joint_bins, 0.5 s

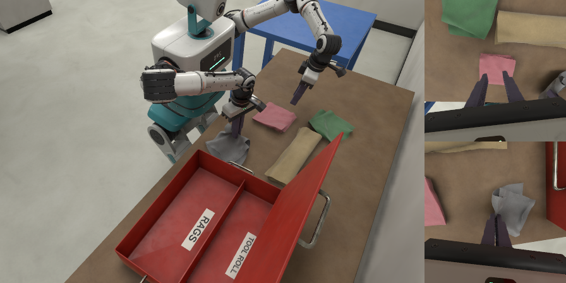R joints 134 34 -123 124 119 -70 89, 343 -140 69, -1 -2 -100, -27 -96 2, 4. L joints 125 16 -119 74 136 -93 -121, 462 98 148, -21 0 -98, 19 -98 -4, 39. Torso joints 286. Base. Camera 704 -803 904, -38 53 -76, 81 59 1

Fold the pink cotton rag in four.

124 125 127 128 125 131 131 12 128 128 128 128 128 128 128 77 128 128 128 128
